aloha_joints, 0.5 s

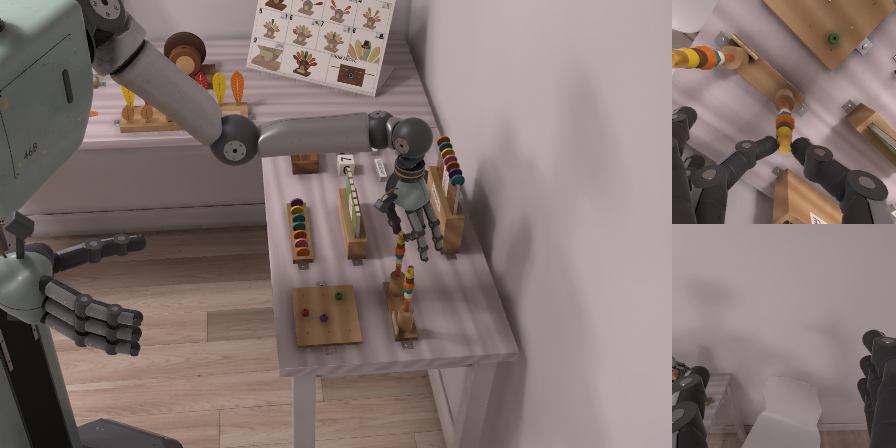R joints -25 60 69 141 -56 4 -172, 477 -345 651, 89 43 -18, 44 -90 2, 126, tips 0 -75 145, 23 74 147, 0 74 147, -23 74 147. L joints 40 9 24 59 -46 -102 -7, 641 390 188, 0 0 -100, -88 47 0, 11, tips 0 15 145, 23 -79 144, 0 -13 147, -23 -78 145. Torso joints 924. Base. Camera 899 -936 1334, -22 73 -64, 95 31 3
[0.692, 0.153, 0.423, 1.029, -0.802, -1.784, -0.118, 0.09, 0.000, 0.015, 0.145, 0.023, -0.079, 0.144, 0.000, -0.013, 0.147, -0.023, -0.078, 0.145, -0.440, 1.051, 1.201, 2.462, -0.977, 0.073, -3.005, 1.00, 0.000, -0.075, 0.145, 0.023, 0.074, 0.147, 0.000, 0.074, 0.147, -0.023, 0.074, 0.147, 0.924, 0.000, 0.000, 0.000]

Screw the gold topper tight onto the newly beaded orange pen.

[0.629, 0.144, 0.317, 1.131, -0.333, -1.784, 0.471, 0.15, 0.000, 0.020, 0.145, 0.023, -0.083, 0.143, 0.000, -0.016, 0.147, -0.023, -0.082, 0.143, -0.440, 1.052, 1.201, 2.462, -0.977, 0.073, -3.004, 1.00, 0.000, -0.075, 0.145, 0.023, 0.074, 0.147, 0.000, 0.074, 0.147, -0.023, 0.074, 0.147, 0.924, 0.000, 0.000, 0.000]
